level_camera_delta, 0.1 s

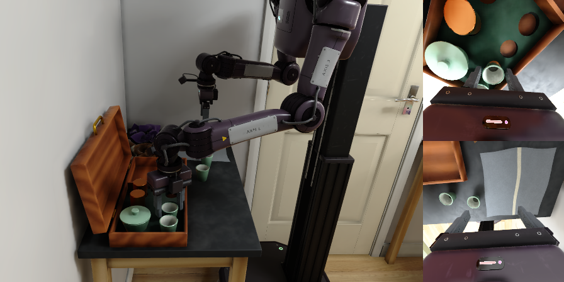R -2 433 1159, 0 100 0, -8 0 100, 110. L -84 549 738, 0 100 0, 82 0 57, 55. Base. Camera 600, 3 41 91, 100 -6 0

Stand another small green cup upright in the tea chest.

R500500501500501500500 L500498500500500500506 B500500500
